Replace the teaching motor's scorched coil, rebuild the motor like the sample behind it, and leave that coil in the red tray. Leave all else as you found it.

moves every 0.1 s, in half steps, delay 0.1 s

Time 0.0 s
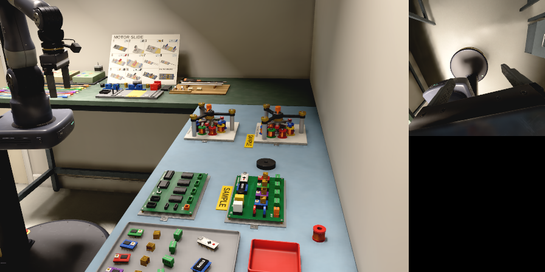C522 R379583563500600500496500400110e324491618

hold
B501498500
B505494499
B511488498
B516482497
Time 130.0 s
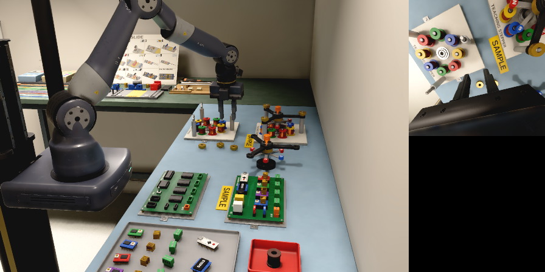C522 R518615574505600509587500450032e454511532

R538484416499608502500
R538484416499608502500
R538484416499610504500
R538484416499610504500
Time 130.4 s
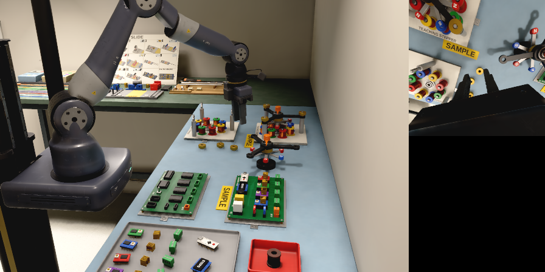C522 R527612556507600502522500402032e456510525

R535484414501610504500
R534484418501610504500
R533484423503608503500
R530486428502610501500
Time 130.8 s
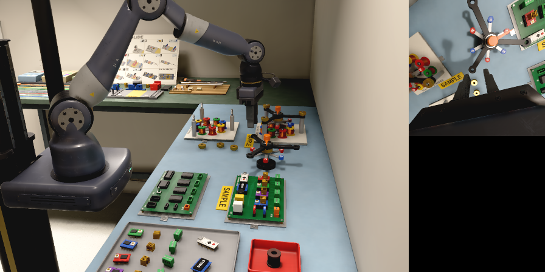C522 R535608538503600498442500419032e461512518

R524488442502608501500
R517490456502604501500
R513494470502584499500
R508494477502562499500
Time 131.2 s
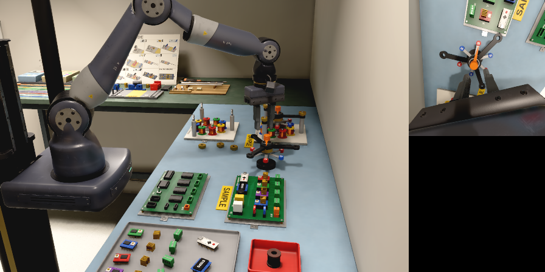C522 R541606526500600499401500485032e464514513

R503496487502532499500
hold
hold
R498498501500500500500
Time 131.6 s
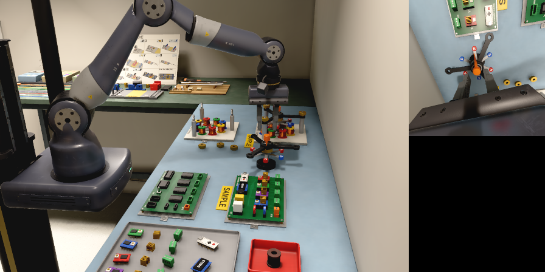C522 R542606524500600500400500506032e465514513

hold
hold
R498514501
R500532500
R498538501
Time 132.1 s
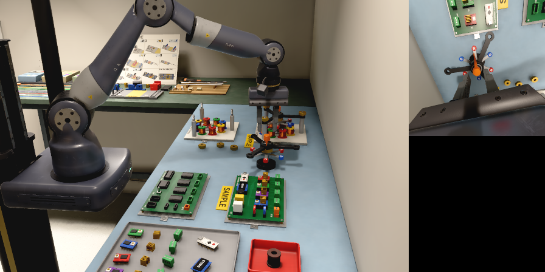C522 R542609524500600500400500506032e466516513

R498534499
R498518499
hold
hold
